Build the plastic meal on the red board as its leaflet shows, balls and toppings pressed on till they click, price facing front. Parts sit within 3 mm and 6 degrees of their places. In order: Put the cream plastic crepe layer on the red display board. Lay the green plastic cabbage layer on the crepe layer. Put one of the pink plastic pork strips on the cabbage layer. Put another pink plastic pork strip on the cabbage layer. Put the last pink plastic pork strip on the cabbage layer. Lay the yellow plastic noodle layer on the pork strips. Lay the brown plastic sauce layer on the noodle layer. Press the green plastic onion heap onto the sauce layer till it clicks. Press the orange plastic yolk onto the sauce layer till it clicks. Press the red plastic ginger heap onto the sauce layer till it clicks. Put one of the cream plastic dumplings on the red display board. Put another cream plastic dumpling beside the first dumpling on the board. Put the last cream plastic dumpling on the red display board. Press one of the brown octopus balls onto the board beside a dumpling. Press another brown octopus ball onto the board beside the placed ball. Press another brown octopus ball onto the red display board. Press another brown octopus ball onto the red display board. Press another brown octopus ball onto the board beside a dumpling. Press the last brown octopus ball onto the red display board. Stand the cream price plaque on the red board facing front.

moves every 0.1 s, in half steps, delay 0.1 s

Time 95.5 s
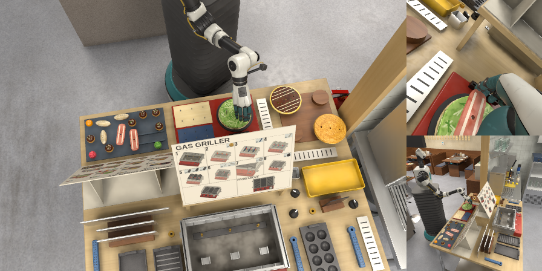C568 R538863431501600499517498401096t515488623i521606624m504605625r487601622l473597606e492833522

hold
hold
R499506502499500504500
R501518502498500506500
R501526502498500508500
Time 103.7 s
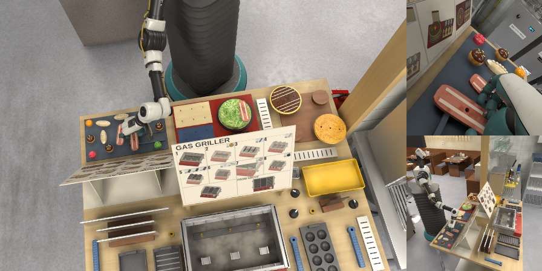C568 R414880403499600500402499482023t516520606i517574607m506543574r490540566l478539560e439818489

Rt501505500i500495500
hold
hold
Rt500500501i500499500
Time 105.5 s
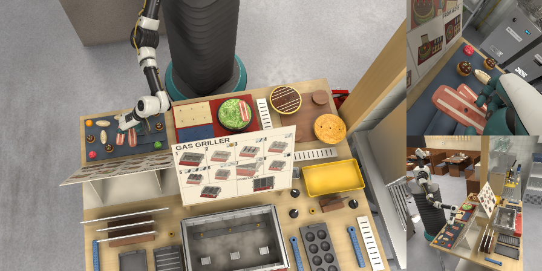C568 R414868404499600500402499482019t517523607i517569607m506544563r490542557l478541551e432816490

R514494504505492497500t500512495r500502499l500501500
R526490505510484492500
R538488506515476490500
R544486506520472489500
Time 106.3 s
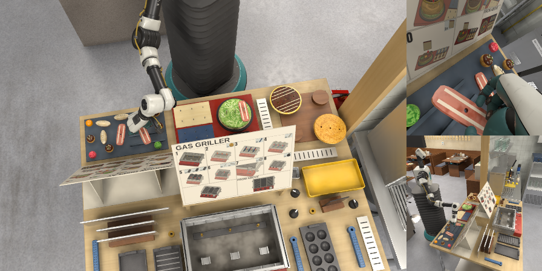C568 R428865406509597521413518454019t517523607i517569608m506545563r490543556l478542551e434815489

R549488509518466488500
R549490509516466488500
R547490509514466487500
R549490509514466487500
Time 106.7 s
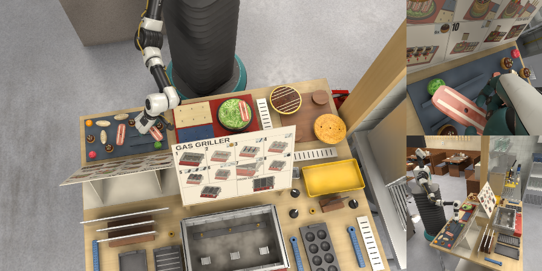C568 R438864408510593535428531438019t517523607i517569608m506545563r490543556l478542551e437815487

R549488509514466487500
R549488509512466487500
R547488509511464489500
R547490509509464488500
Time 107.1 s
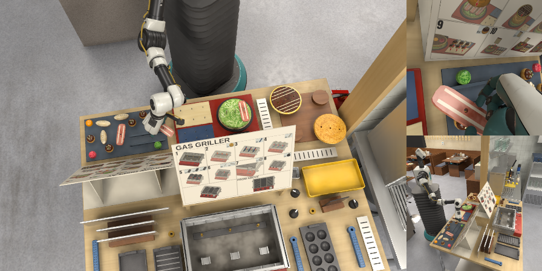C568 R448862410507589545448542426019t517523607i517569608m506545563r490543556l478542551e440815486

R549490509509464488500
R549490509510466486500
R549490509508464486500
R549492511506464487500
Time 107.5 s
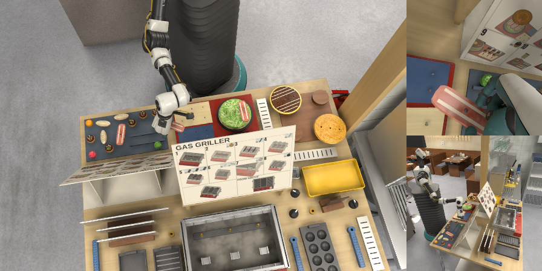C568 R458861411503585553472551419019t517523607i517569608m506545563r490543556l478542551e445815485

R549490511506464487500
R549490511506464487500
R549490511504464486500
R549490511504464486500
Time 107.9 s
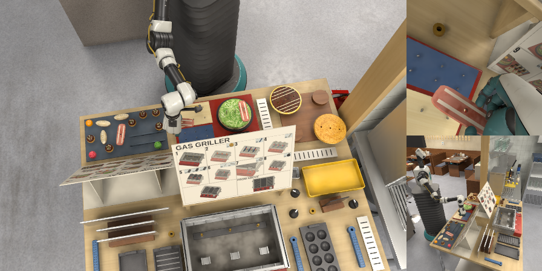C568 R467860413497583556499556417019t517523607i517569608m506545563r490543556l478542551e449815484

R549490511501464488500
R549492511501462488500
R549492511500462485500
R547492510500464485500
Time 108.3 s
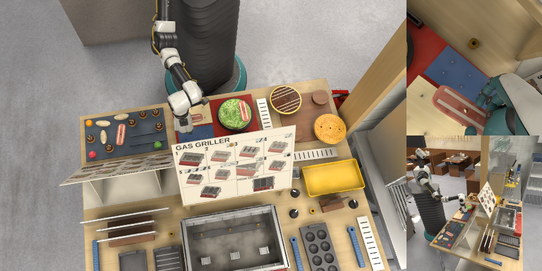C568 R477859415489583555526555421019t517523607i517569608m506545563r490543556l478542551e454815484

R546492512499464487500
R546492512499464487500
R550492513498464485500
R548492513497464487500
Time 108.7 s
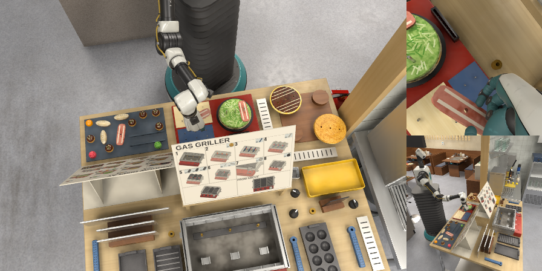C568 R486858417484585551550551430019t517523607i517569608m506545563r490543556l478542551e458816484

R546492512495464486500
R546494512495464486500
R546494512493464486500
R548494513494464484500
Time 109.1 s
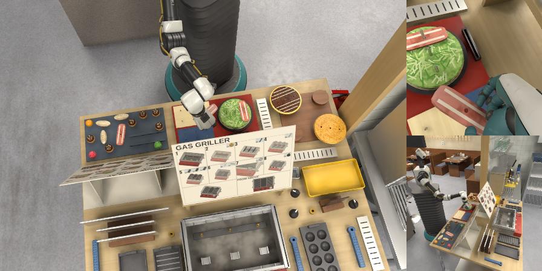C568 R496857418480588543571544445019t517523607i517569608m506545563r490543556l478542551e463816484

R544494514493466486500
R544496514491466485500
R546496514491466485500
R546496512491466485500
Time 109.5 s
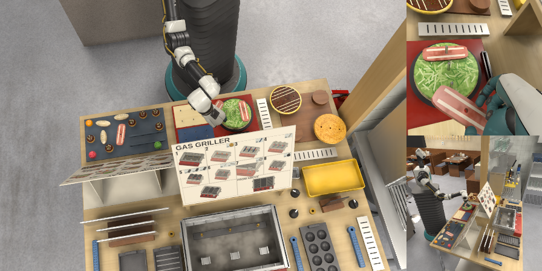C568 R505857420479592533587533462019t517523607i517569608m506545563r490543556l478542551e467816485

R546498512490466485500
R544498514490466485500
R544500514490466483500
R544500514488466482500
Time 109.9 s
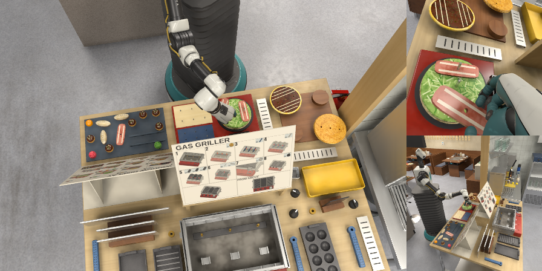C568 R514858422483596522596521483019t517523607i517569608m506545563r490543556l478542551e471817486

R542504513488466484500
R542506513486466484500i501490497
R544508514486468484500
R542512513486470484500
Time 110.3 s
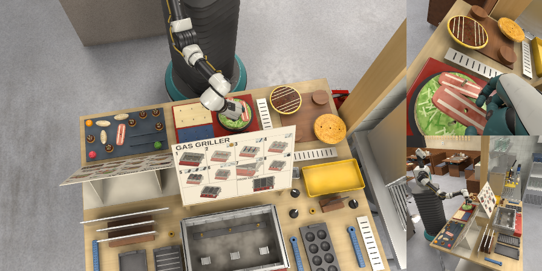C568 R524860424491599509599509505018t516524607i517570608m506545563r490543556l478542551e474817488

R534512511489476487500
R523508508492482490500
R511502507495490495500
hold
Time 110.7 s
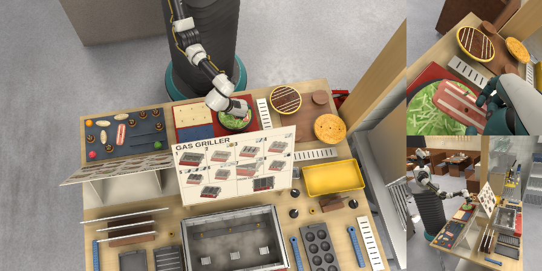C568 R529862425497600503598502518018t516524606i517570608m506545563r490543556l478542551e476818489

hold
hold
R499500504502500499500
R497506503503502495500
R497508503503502495500
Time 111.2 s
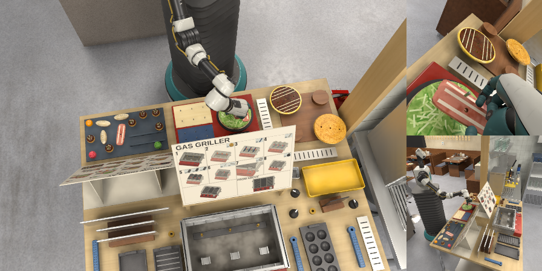C568 R529863425498600504598501519018t516524606i517570608m506545563r490543556l478542551e476818488

R497508505503500497500
R499506504
R499508502
hold
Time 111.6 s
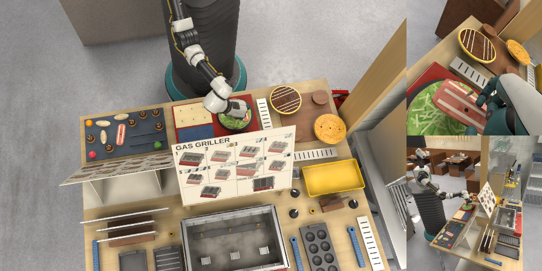C568 R528865425500600505598499518018t516524606i517570608m506545563r490543556l478542551e475818488

hold
hold
R499504504
R499512504500498500500
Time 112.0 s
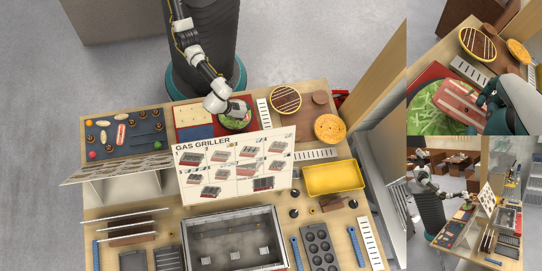C568 R529866425500600505598499518018t516524606i517570608m506545563r490543556l478542551e475818488

R501518504
R501516502500498500500
R501516502500498500500
R501514502
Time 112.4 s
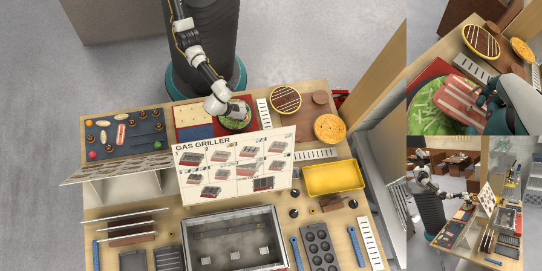C568 R529871425500600506598499520018t516524606i517570608m506545563r490543556l478542551e477817488

R501508504498498499500
hold
hold
Rt500508497i501491497
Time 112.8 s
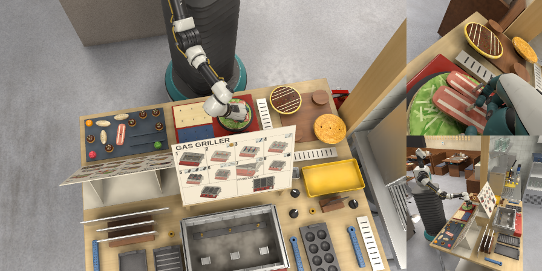C568 R529872425500600505598499521018t516524606i517570608m506545563r490543556l478542551e477817488

Rt500503499i500497499
Rt500499500i500501500
Rt500497500i500503500
hold
hold
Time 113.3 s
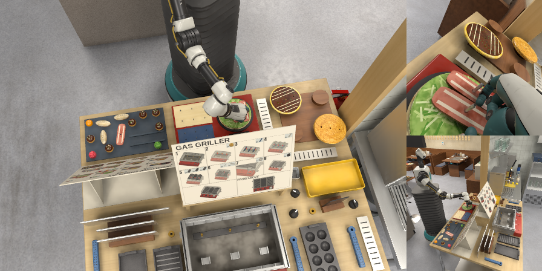C568 R529872425500600505598499521022t516521606i517572608m506545563r490543556l478542551e477817488

R499494502
R499484502
R499468502500500500500i500502500m500500501
R501442504i500501500m500499505r500500503l500500503
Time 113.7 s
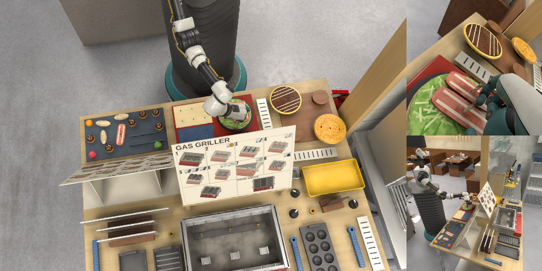C568 R529870425500600505598499521023t516521606i517573608m506545563r490543556l478542551e476817488

R501428504m500500506r500498506l501498505
R499446504i500499500m500500506r500496505l501497506
Rm500500506r500498505l501498504
Ri500499499r500499504
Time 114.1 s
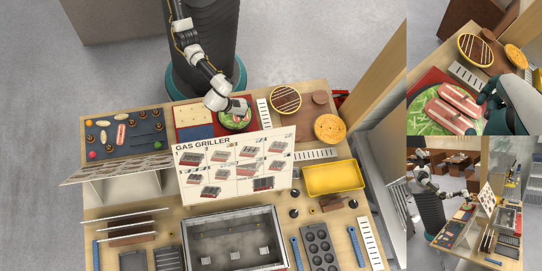C568 R529860425500600505598499521023t516521606i517573608m506544571r490540562l479539557e475817488

Rm500500503r500501503l500500502
Rr500500502
R491496502503506503500i499501500
R474498497510518511500
